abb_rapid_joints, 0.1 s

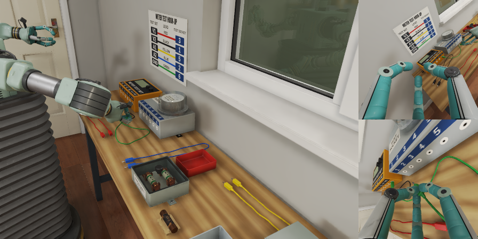R joints 75 76 -111 136 15 -57 -76, 465 -306 829, 80 17 -58, -57 -12 -81, 4, tips 0 -6 143, 11 3 145, -12 3 145. L joints 12 66 11 136 -101 48 -104, 441 233 1107, 67 -73 -15, -74 -67 0, 28, tips 0 22 147, 19 -11 146, -19 -11 146. Torso joints 298. Base. Camera -245 -1243 1397, 67 59 -45, 66 -75 0
T_ROB_R: MoveAbsJ [75.0,76.4,-111.2,135.7,14.5,-57.0,-76.2], vmax, fine, tool0;
T_ROB_R: g_MoveTo 4.0;
T_ROB_R: Set_thumb [0.0,-6.2,142.8];
T_ROB_R: Set_index [10.8,2.9,145.2];
T_ROB_R: Set_middle [-12.3,2.9,145.3];
T_ROB_L: MoveAbsJ [12.2,66.1,11.2,136.1,-100.7,48.3,-104.4], vmax, fine, tool0;
T_ROB_L: g_MoveTo 28.2;
T_ROB_L: Set_thumb [0.0,22.1,146.8];
T_ROB_L: Set_index [19.3,-10.8,146.4];
T_ROB_L: Set_middle [-19.3,-10.8,146.4];
Set_torso [298.1];
Set_base [0.0,0.0,0.0];

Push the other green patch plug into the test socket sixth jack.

T_ROB_R: MoveAbsJ [71.1,79.8,-109.5,135.8,14.1,-67.6,-64.3], vmax, fine, tool0;
T_ROB_R: g_MoveTo 0.6;
T_ROB_R: Set_thumb [0.0,2.2,138.1];
T_ROB_R: Set_index [-10.1,-5.8,131.1];
T_ROB_R: Set_middle [9.3,-5.6,131.8];
T_ROB_L: MoveAbsJ [12.2,66.1,11.1,136.1,-100.8,48.3,-104.3], vmax, fine, tool0;
T_ROB_L: Set_thumb [0.0,22.2,147.1];
T_ROB_L: Set_index [19.5,-10.6,146.9];
T_ROB_L: Set_middle [-19.5,-10.6,147.0];
Set_base [0.2,0.2,0.0];
